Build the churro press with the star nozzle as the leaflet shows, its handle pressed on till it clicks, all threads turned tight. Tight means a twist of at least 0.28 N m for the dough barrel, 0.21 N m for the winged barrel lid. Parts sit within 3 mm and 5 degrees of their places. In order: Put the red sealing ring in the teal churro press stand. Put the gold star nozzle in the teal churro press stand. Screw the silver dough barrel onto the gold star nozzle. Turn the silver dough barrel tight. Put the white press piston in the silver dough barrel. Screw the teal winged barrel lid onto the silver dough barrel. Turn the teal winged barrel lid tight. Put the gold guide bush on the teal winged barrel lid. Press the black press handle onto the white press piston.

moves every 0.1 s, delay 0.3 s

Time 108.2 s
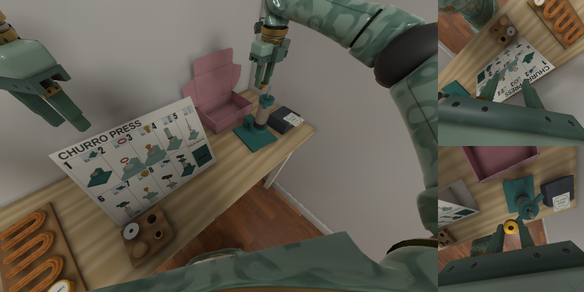C552 R537565373499600499585501553029e579524316 L431547299500600500402500522048e377510254

R501499502
hold
hold
hold
hold
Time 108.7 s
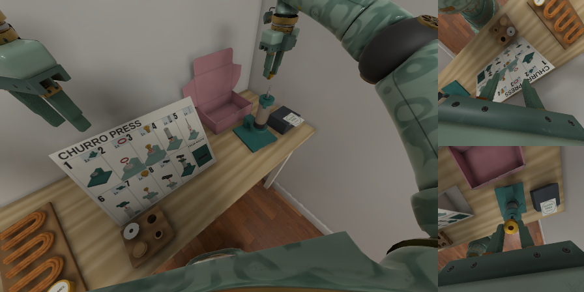C552 R544562382500600500585500553029e573523317 L431547299500600500402500522048e377510254

R502503494
R505506490
R506507490
R505506492
R503505495
R501504497
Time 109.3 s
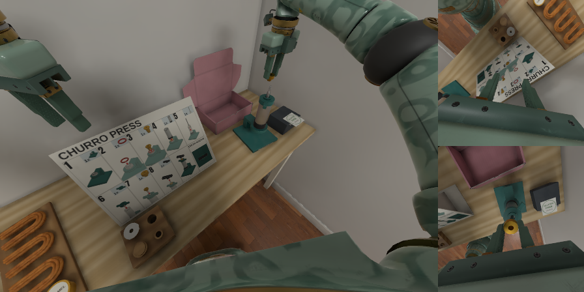C552 R545563380501600500585499553029e577524316 L431547299500600500402500522048e377510254

R501505498
R501506499
R500506499
R499505499
hold
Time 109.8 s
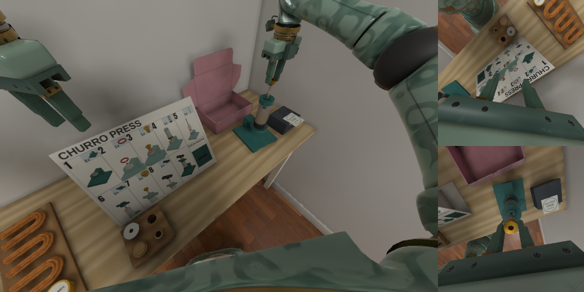C552 R546566378500600500585500553029e581525315 L431547299500600500402500522048e377510254

hold
hold
R500508500
R500516500
R501517500
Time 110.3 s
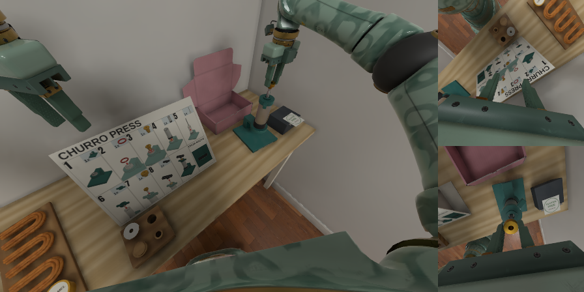C552 R546569378500600500585500553029e582527315 L431547299500600500402500522048e377510254

R501512500
R500509499
R500508499
R500507499
R500507499
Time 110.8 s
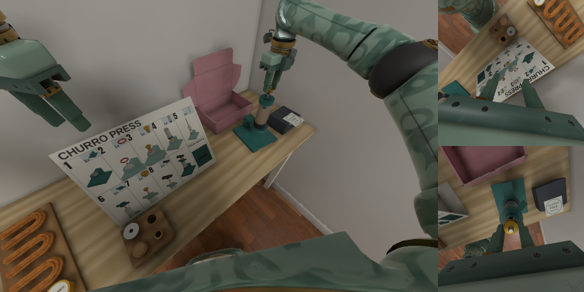C552 R546575378500600500585500553029e583530316 L431547299500600500402500522048e377510254

R501505499
R500504500
hold
hold
R500499499
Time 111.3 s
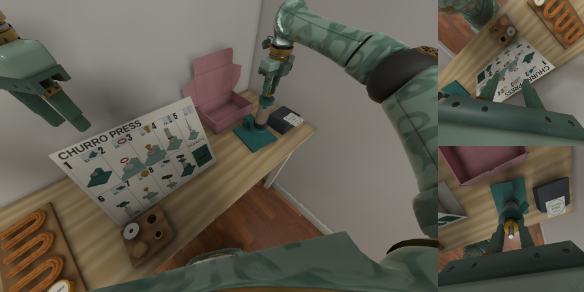C552 R547579378500600500585500553029e583532316 L431547299500600500402500522048e377510254

hold
L498500500500498500540
R500502499 L488505503500490500540
R500504499500500500516 L474511507500479500540
L460517511500466500526
R500498499 L451520513500455500500
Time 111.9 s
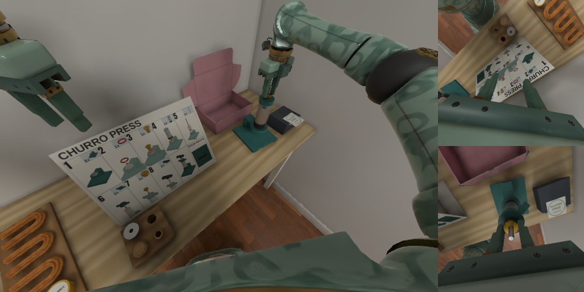C552 R546580378500600500585500553029e583533316 L430547299500600500402500519069e377510254

R500486499 L448521514500449500500
R500471500500501500500 L448520513500447501500
R499457499500505500500 L449520512500447501500
R499451498500510500500 L451520511501447501500
R501450497500519500500 L454522511501448501500
